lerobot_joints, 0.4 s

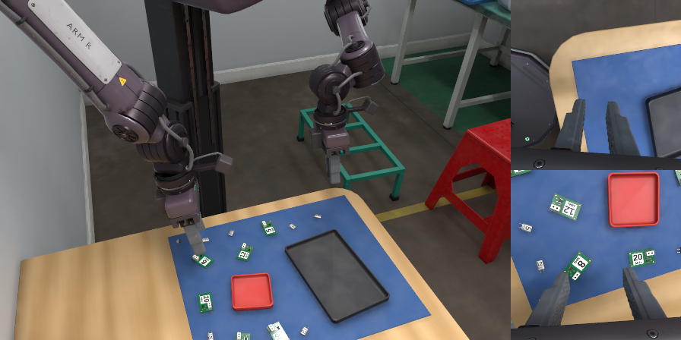R joints -7 100 -58 124 -11 -22 -121, 245 -384 94, 23 4 -97, 65 -75 12, 54. L joints 28 7 -62 86 -73 -69 -5, 368 -70 83, 20 -8 -98, 62 -76 19, 21. Torso joints 880. Base. Camera 649 -796 715, -43 64 -63, 83 56 0
{"right_j1.pos": -7.3, "right_j2.pos": 100.3, "right_j3.pos": -58.3, "right_j4.pos": 124.2, "right_j5.pos": -11.4, "right_j6.pos": -21.9, "right_j7.pos": -121.2, "right_grip.pos": 49, "left_j1.pos": 28.1, "left_j2.pos": 7.1, "left_j3.pos": -62.3, "left_j4.pos": 86.5, "left_j5.pos": -73.3, "left_j6.pos": -69.1, "left_j7.pos": -5.1, "left_grip.pos": 19, "t1.pos": 879.8, "forward.pos": 0.0, "left.pos": 0.0, "turn_left.pos": 0.0}

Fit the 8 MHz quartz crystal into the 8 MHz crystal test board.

{"right_j1.pos": -5.4, "right_j2.pos": 88.3, "right_j3.pos": -50.9, "right_j4.pos": 119.5, "right_j5.pos": -34.4, "right_j6.pos": -28.1, "right_j7.pos": -146.1, "right_grip.pos": 49, "left_j1.pos": 34.3, "left_j2.pos": -4.2, "left_j3.pos": -67.8, "left_j4.pos": 68.6, "left_j5.pos": -73.5, "left_j6.pos": -67.1, "left_j7.pos": -15.7, "left_grip.pos": 19, "t1.pos": 879.8, "forward.pos": 0.1, "left.pos": 0.0, "turn_left.pos": 0.0}
